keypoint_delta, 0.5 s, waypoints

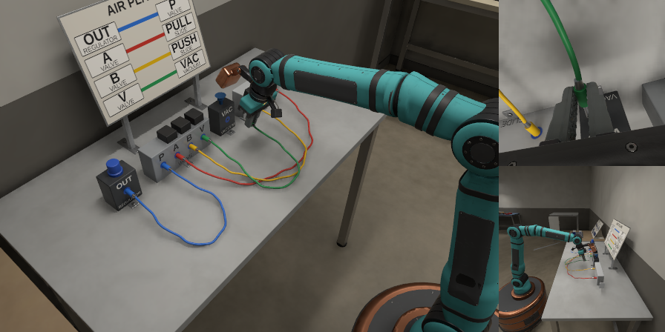R 0 755 992, -21 95 22, -70 0 -71, 13. Camera 1697, 0 69 72, 100 1 0

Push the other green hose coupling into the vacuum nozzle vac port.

R473522505484500487504500502
